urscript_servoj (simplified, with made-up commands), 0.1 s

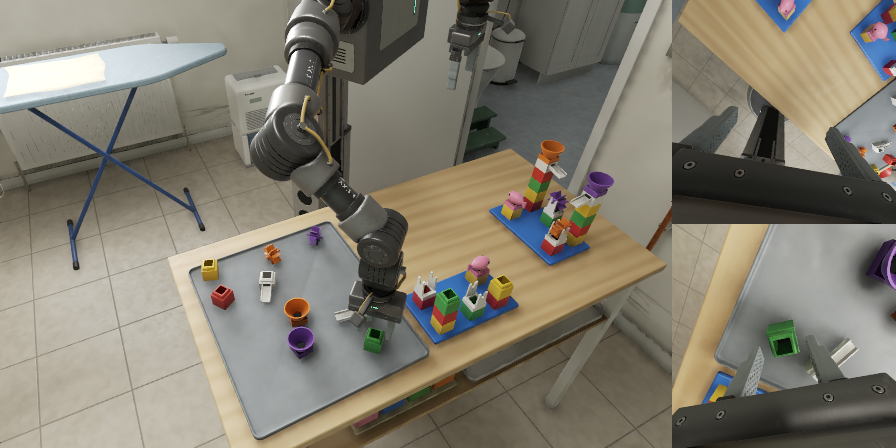R joints 61 68 -99 81 -53 -5 -1, 402 -571 69, 0 0 -100, -97 -24 0, 54. L joints 122 -4 -97 126 -63 20 -137, 317 -11 412, 0 0 -100, 0 -100 0, 110. Torso joints 918. Base. Camera 656 -1144 953, -39 62 -68, 85 53 1
right: servoj([1.0718, 1.1840, -1.7326, 1.4124, -0.9228, -0.0882, -0.0237])
right: rq_move(130)
left: servoj([2.1366, -0.0696, -1.6941, 2.1995, -1.0963, 0.3576, -2.3912])
left: rq_move(0)
set_torso([0.918])
set_base([0.000, 0.000, 0.0000])

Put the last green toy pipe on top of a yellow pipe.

right: servoj([1.0642, 1.1761, -1.7338, 1.4019, -0.9146, -0.0874, -0.0250])
set_base([0.000, 0.000, -0.0003])
